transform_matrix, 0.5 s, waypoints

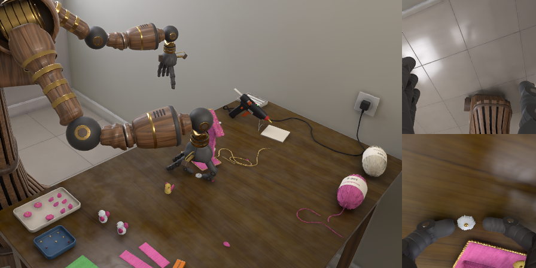R 543 -502 2, 8 7 -99, -64 77 0, 32, tips 0 -26 129, 23 101 131, 0 24 131, -23 102 129. L 699 236 13, 0 0 -100, 0 -100 0, 126, tips 0 76 145, 23 -74 147, 0 -74 147, -23 -74 147. Camera 69 -1421 814, 39 76 -53, 91 -40 9
right matrix: -0.762 -0.644 0.076 0.543 -0.640 0.765 0.069 -0.502 -0.103 0.004 -0.995 0.002; gripper: 0.032; thumb: 0.000 -0.026 0.129; index: 0.023 0.101 0.131; middle: 0.000 0.024 0.131; ring: -0.023 0.102 0.129
left matrix: 1.000 -0.001 -0.001 0.699 -0.001 -1.000 0.001 0.236 -0.001 -0.001 -1.000 0.013; gripper: 0.126; thumb: 0.000 0.076 0.145; index: 0.023 -0.074 0.147; middle: 0.000 -0.074 0.147; ring: -0.023 -0.074 0.147

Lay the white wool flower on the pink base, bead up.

right matrix: -0.762 -0.642 0.080 0.543 -0.639 0.766 0.066 -0.502 -0.104 -0.001 -0.995 0.002; gripper: 0.016; thumb: 0.000 -0.019 0.129; index: 0.023 0.103 0.128; middle: 0.000 0.014 0.131
left matrix: 1.000 -0.001 0.000 0.699 -0.001 -1.000 0.001 0.237 0.000 -0.001 -1.000 0.014
